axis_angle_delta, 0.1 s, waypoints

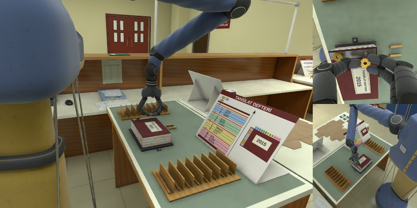R 374 -486 900, 0 0 -100, 10 -99 0, 13, tips 0 -21 158, 15 15 159, -15 15 160. Base. Camera -664 -379 1333, 94 -12 -33, -12 -99 3

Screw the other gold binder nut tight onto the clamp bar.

position: 1.7 0.3 -0.1; rotation: -0.52 0.85 -0.10 0.2; gripper: 0.0; thumb: 0.0 0.6 -0.4; index: 0.0 -0.5 -0.2; middle: 0.0 -0.5 -0.2
base: 0.0 0.0 0.0
